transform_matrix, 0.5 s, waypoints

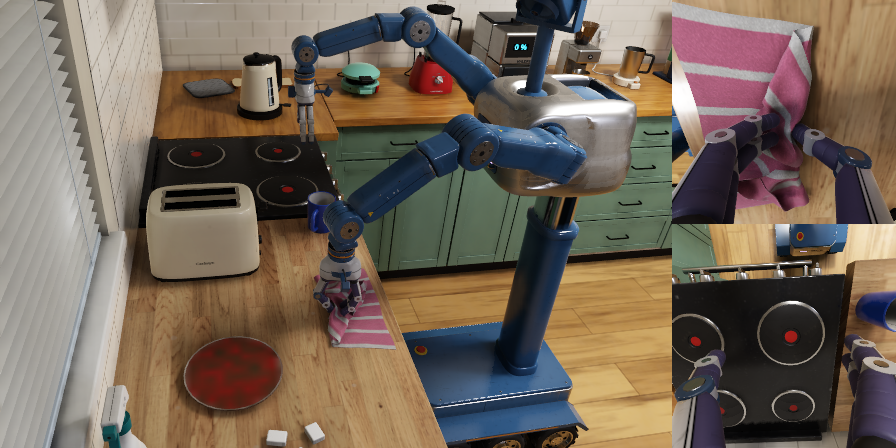R 661 -225 202, 0 0 -100, 0 100 0, 126, tips 0 -75 146, 12 74 147, -12 74 147. L 665 379 25, 0 0 -100, 99 -10 0, 13, tips 0 17 144, 12 -13 146, -12 -13 146. Camera 908 1398 931, -18 -82 -54, -98 19 5
right matrix: -1.000 0.000 -0.003 0.661 0.000 1.000 0.000 -0.225 0.003 0.000 -1.000 0.202; gripper: 0.126; thumb: 0.000 -0.075 0.146; index: 0.012 0.074 0.147; middle: -0.012 0.074 0.147
left matrix: 0.101 0.995 -0.001 0.665 0.995 -0.101 -0.003 0.379 -0.003 -0.001 -1.000 0.025; gripper: 0.013; thumb: 0.000 0.017 0.144; index: 0.012 -0.013 0.146; middle: -0.012 -0.013 0.146

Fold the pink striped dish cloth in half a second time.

right matrix: -1.000 0.000 0.000 0.660 0.000 1.000 0.000 -0.225 0.000 0.000 -1.000 0.203
left matrix: 0.104 0.995 -0.003 0.657 0.995 -0.104 -0.005 0.379 -0.006 -0.002 -1.000 0.025; gripper: 0.060; thumb: 0.000 0.038 0.146; index: 0.012 -0.038 0.147; middle: -0.012 -0.038 0.147
